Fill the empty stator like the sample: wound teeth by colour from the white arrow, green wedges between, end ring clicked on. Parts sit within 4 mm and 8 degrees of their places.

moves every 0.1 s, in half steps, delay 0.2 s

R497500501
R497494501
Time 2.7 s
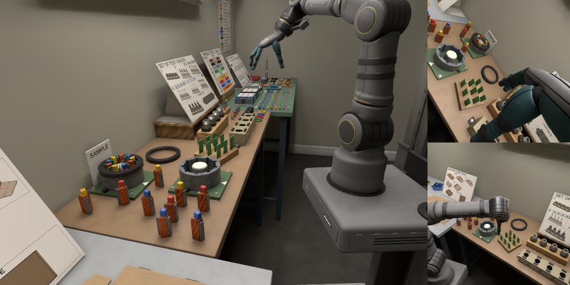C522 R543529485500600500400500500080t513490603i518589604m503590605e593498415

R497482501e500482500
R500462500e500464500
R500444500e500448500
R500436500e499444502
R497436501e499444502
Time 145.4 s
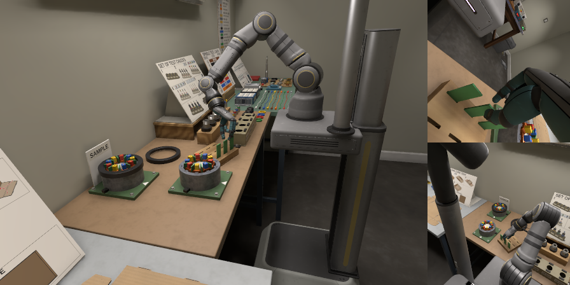C522 R506593483487595472574491433005t513526604i513551605m506537563e546498531

hold
Rt500504500i501495500
Rt500504500i501495500
Rt499504500
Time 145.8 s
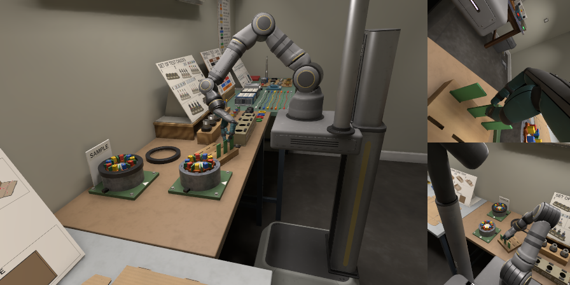C522 R506594483487595472574491433000t513530604i513547605m506537563e545498531

R499498502t500501499
R499494502t501505498i501494498m500500498
R499488502t501508497i501491496m500500497
R499470502i501492497
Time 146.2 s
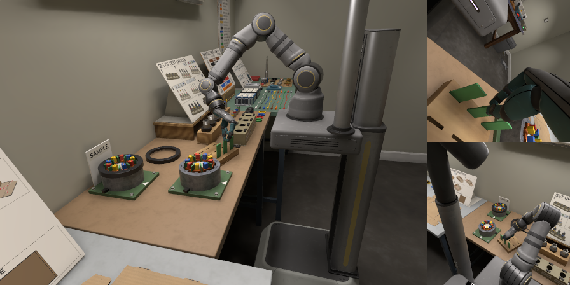C522 R506594483487595472574491433000t513532605i514544606m506537563e546498531

R499450502t501509497i501492497m500500497
R500426500m500500497
R500408500
R497396494m500500497
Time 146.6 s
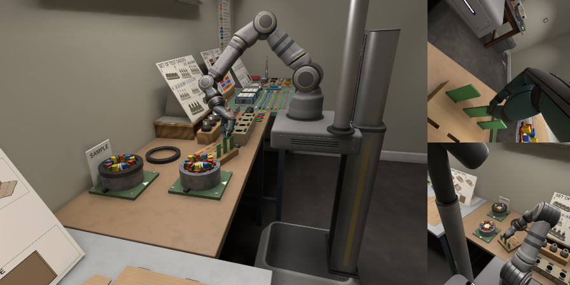C522 R506590483487595472574491433000t513532604i514543605m506537559e547496530

R492394479500502500500
R477416445
R463442409501504498500m500500498
R453470379500510500500
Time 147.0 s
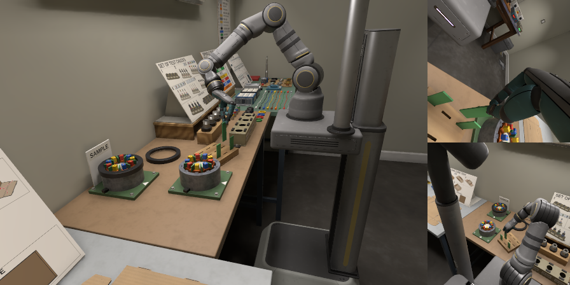C522 R506574482486595473574491433000t513533604i514544605m506537556e555490527

R448488367500516500500
R450498368497524501500m500501498
R454504378497528501500
R464518407497524501500
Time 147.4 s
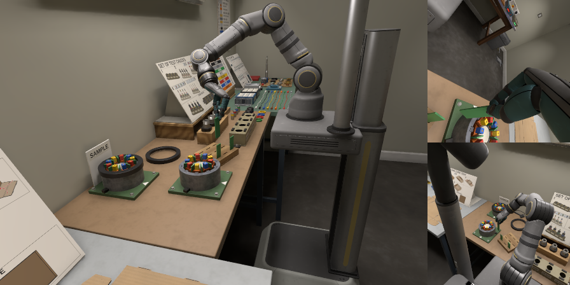C522 R498567462485596474570492429000t513533604i514544605m506537554e548493520

R477530440499518502500
R488530472
hold
hold
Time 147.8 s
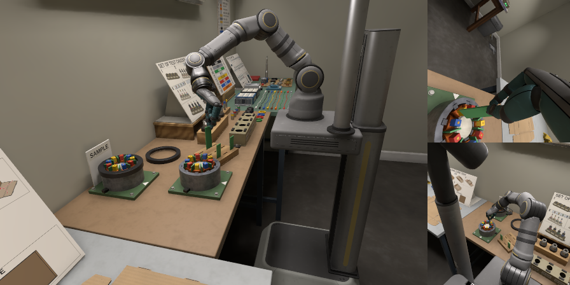C522 R492569448482595476561491421000t513533604i514544605m506538552e544497516

hold
hold
R500512504497496501500e493506496
R499528506494494499500
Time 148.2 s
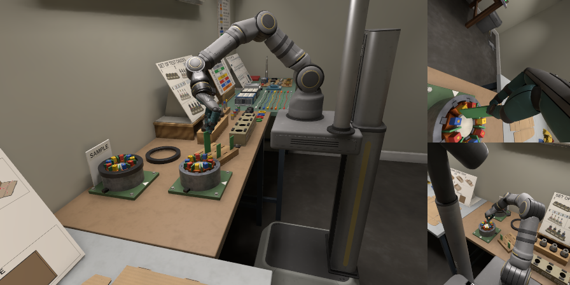C522 R492571446481595476559491420000t513533604i514544605m506538552e543498516

R499540506494494499500
R499546506
R500546504
R501550503
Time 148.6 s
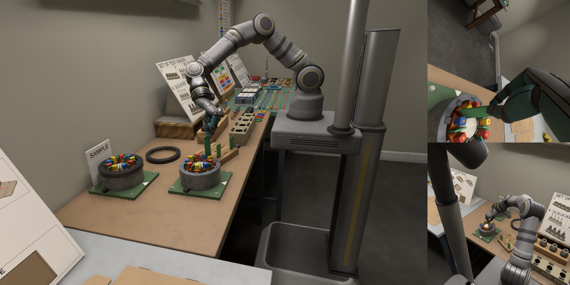C522 R491576447483595473562489422000t513533604i514544605m506538552e541500516

R501556503
R502562504
R502558504
R503546502
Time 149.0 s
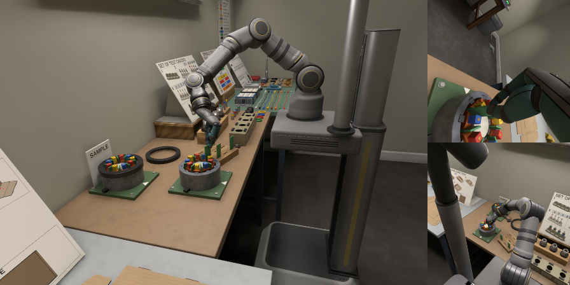C522 R491585447483595473562489422000t513533604i514544605m506538552e538503516

R501526503
R501512503
hold
hold
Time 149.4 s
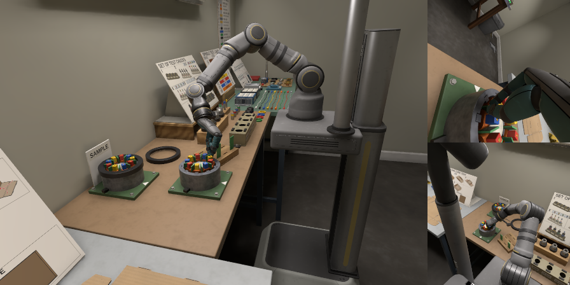C522 R492592447483595473562489422000t513533604i514544605m506538552e535507517

hold
R502498504t501504499i501496499
R504498505t500501500i500499500
R506498506t500499500i500501500
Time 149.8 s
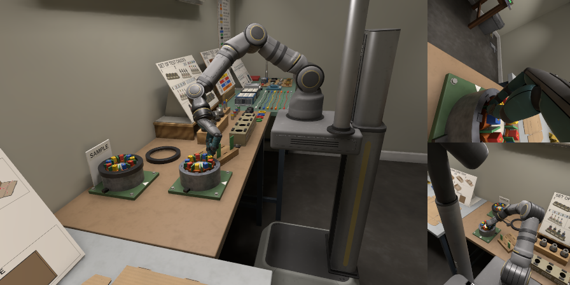C522 R492592447483595473562489422000t513533604i514544606m506538552e535507517

R507496509t500498500i500501500
R507494509t501498500i500502500
R508486510t500498500i499504500
R507466511500498500500t500492500i498514499m500499504
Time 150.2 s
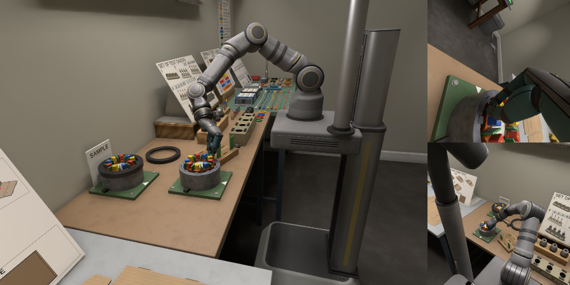C522 R493592448483595473562489422000t513530604i514544606m506538552e535507517

R507448520500496500500t500491500i499515499m500500505
R511440555502490501500t500494500i499511499m500500505
R519450595503482499500t500497500i500505500m500500502
R526472625504478500500m500500502
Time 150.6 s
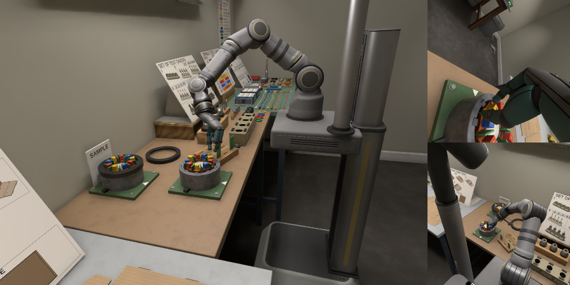C522 R494585451483595473563489423011t513523604i513556605m506537557e539502519

R528496633504476500500e530478536
R522524604504480500500m500500502
R515544569
R507540532m500500502
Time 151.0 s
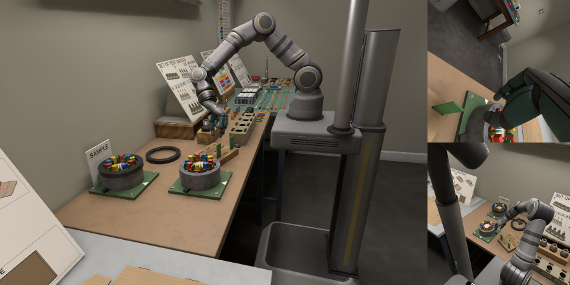C522 R498583471485595473572492431013t513522604i513558606m506537559e545498525

hold
Rm500500502
R501500503
hold
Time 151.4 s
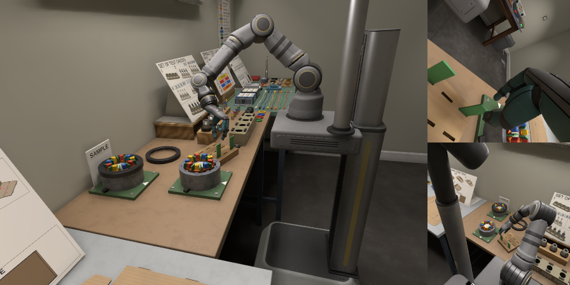C522 R499588475486595473574492433013t513522604i513558606m506537561e543499527

hold
R502512501t500505500i500494500
R503526499498500499500
R505534499t500505500i500494500
R503532499t500504500i501494500
R502520501t500504500i501494500
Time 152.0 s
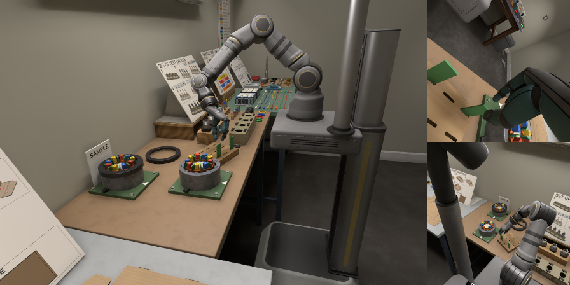C522 R499590475487595473574492433008t513525605i513554606m506537562e542500527

Rt500504500i501494500
Rt500504500i501494499
Rt499505500i500495499
Rt499505500
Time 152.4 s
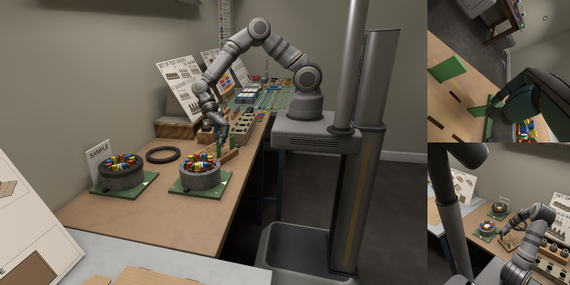C522 R500594475487595473574491433000t513529605i514547606m506537562e541502528

Rt500503499
Rt501506497i501493497m500499499
Rt502507497i502491497m500500497
R500496500t501508497i502491497
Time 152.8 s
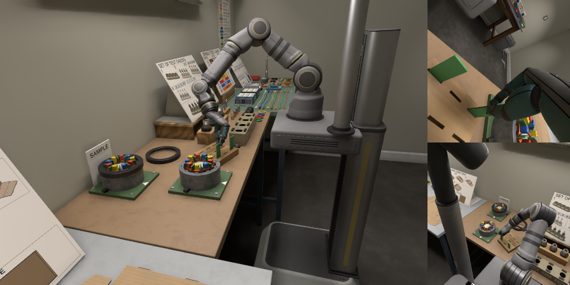C522 R500594475487595473574491433000t512532605i514545606m506537562e541502528

R499488502m500500497
R501468503m500500497
R501446503
R502420501
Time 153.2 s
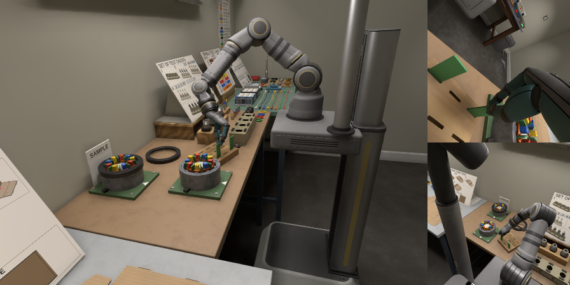C522 R500594475487595473574491433000t513532604i515543605m506537559e541502527

R501400498m500500498
R498388487500502500500
R494390466500506500500
R488418426500514500500m500500498
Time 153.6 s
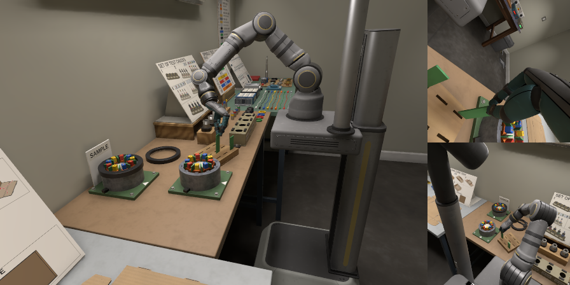C522 R500582475487595473574491433000t513532604i515543605m506537556e546497527

R484452389498526499500
R484480381498544499500
R488492395498562499500
R491498416500576500500
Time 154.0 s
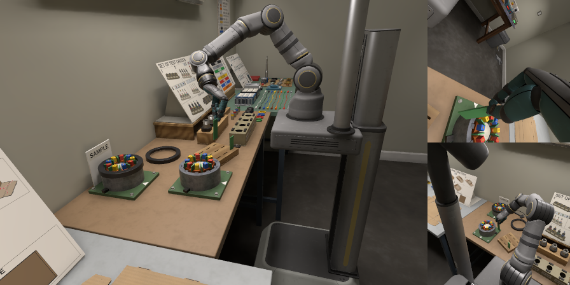C522 R498567462484595474567491426000t513532604i515543605m506537554e550492521

R492500430500580500500
R493500438499582502500
R492504442499580502500
R494518455499564502500t502508498m500501499
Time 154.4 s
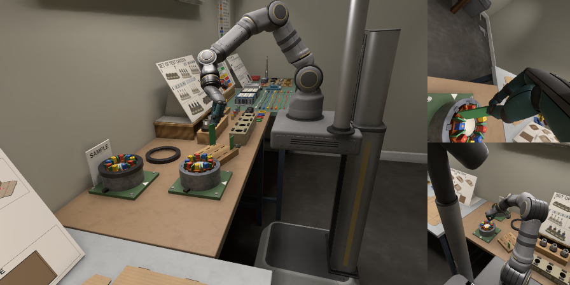C522 R496567449477596482537491408000t513532604i515543605m506537553e554489517

R495532469500546500500
R497528485
R499518495500512500500
hold
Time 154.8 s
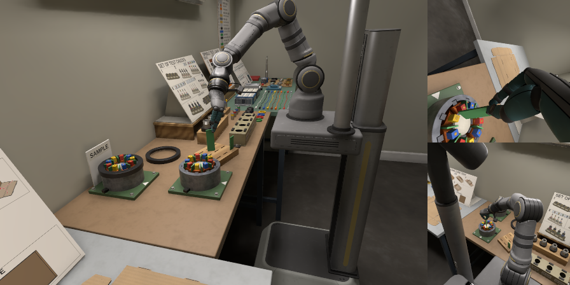C522 R494570440471595493497491400000t513532605i515543605m506538553e558487512

hold
hold
R499502502492506505500
R500506500486510508500
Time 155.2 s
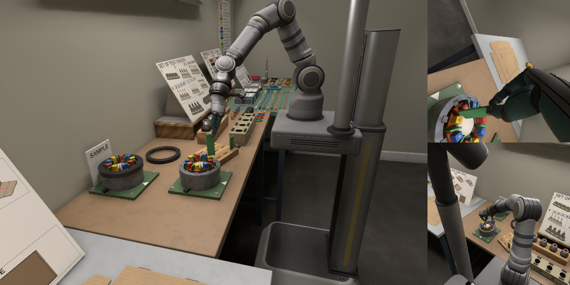C522 R494571439471595493494491401000t513532605i515543606m506538553e558487512

R500522500487510506500
R501536503491506504500
R499542502
R499542502
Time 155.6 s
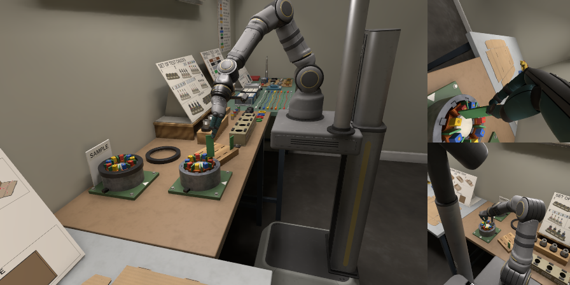C522 R494573439467594489490485402000t513532605i515543606m506538553e554489517

R499544502
R502550501
R503554502
R503556502
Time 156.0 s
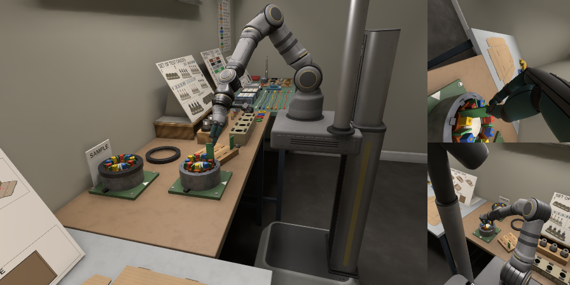C522 R494580439467594488489484402000t513532605i515543606m506538553e549493521

R501550503
R502538501
R499522502t502508497i500492497
hold
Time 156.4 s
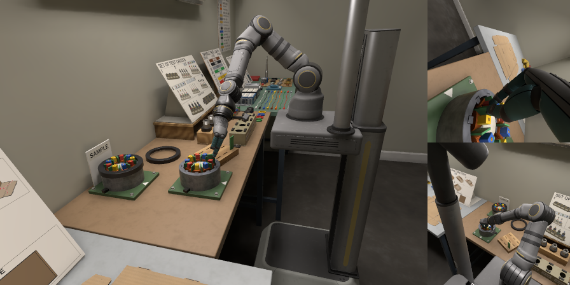C522 R495589439467594488490484402000t513532605i515543606m506538553e540502526

hold
hold
hold
R503500502t502506498i501495498e497504505
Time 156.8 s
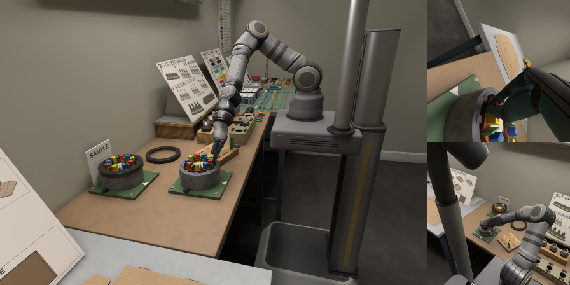C522 R495592439467594488490484402000t514532604i514543605m506538553e538505528

R506500501t500502500i500498500e499504506
R508500502t500499500i500501500e498504508
R511498502t500499500i500501500e501502505
R511494502t501498500i500502500e504498505
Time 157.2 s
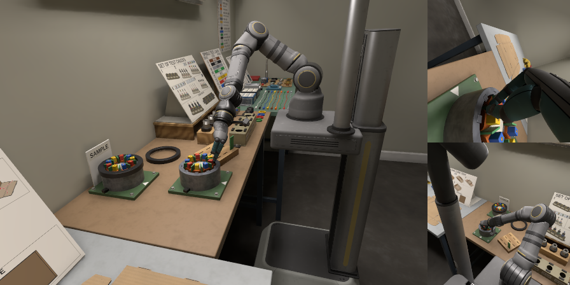C522 R495592439467594488489484402000t514532605i514544605m506538553e538506528

R510486503t501498500i500503500e510488499
R506466506501498498500t500494500i499508500m500500502
R505450512501490494500t499491500i499512500m500499504
R507442532503472483500t499493500m500497505
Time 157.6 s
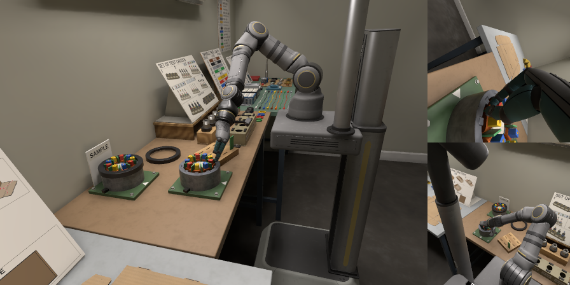C522 R496592439467594488490484402000t514530605i514546605m506538553e538505529

R510446554506454471500m500499503
R514460575511440462500m500500502
R517478589518432457500m500500502
R520494600523430458500
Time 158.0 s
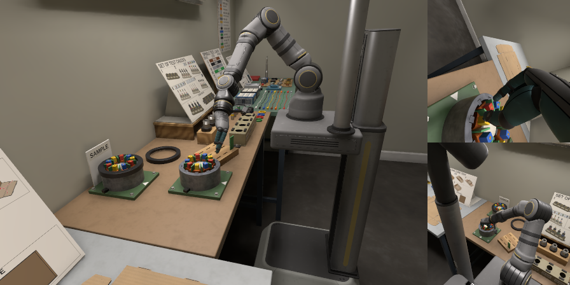C522 R498583444478597485505486401012t513522605i513557605m506536557e550492518

R522502608529430459500m499500502
R526502622531432463500
R530504634532434465500m500500502
R534508639532440470500m500500502
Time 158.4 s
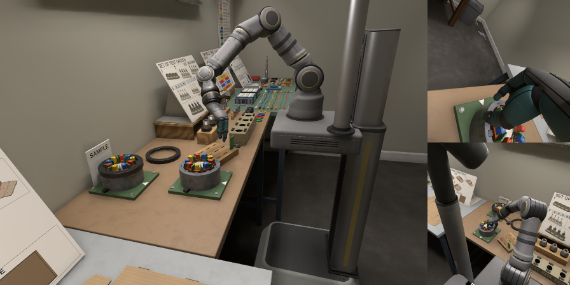C522 R502581457503600492536491407013t513521605i513558606m506536559e546495517

R534516631528450477500
R525532599521464484500
R516546563512478491500m500501501
R508540530
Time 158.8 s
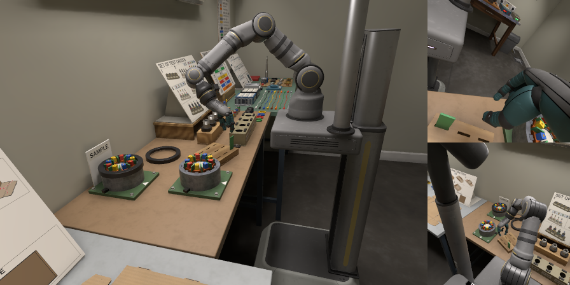C522 R508582480519597513565497424013t513521605i513558606m505536561e542499518

R503524511504496498500
hold
hold
R501500503
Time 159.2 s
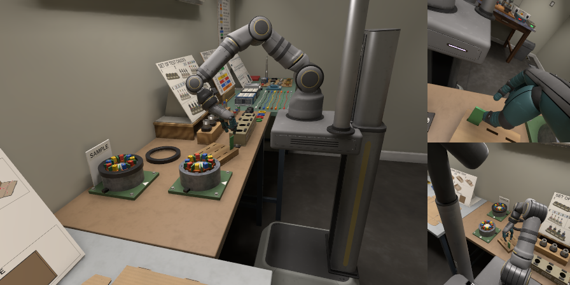C522 R510588488522595520572499431013t513521605i513558606m505537562e539502519

hold
hold
hold
R502500501
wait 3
R499512502t500504500i500497500
R496524502497502501500t500506500i500494500
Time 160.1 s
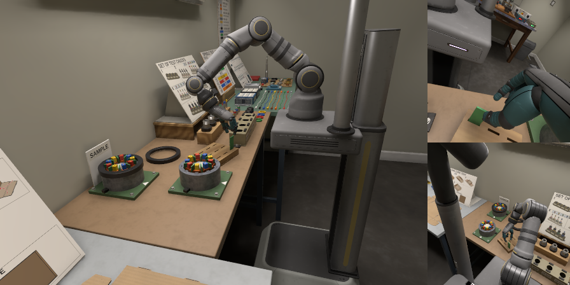C522 R510588488522595521572499431013t513521605i513558606m505537562e539502519

R496534502
R496530502t500505500i500494500
R499520502t500505500i501494500
Rt500505500i501494500
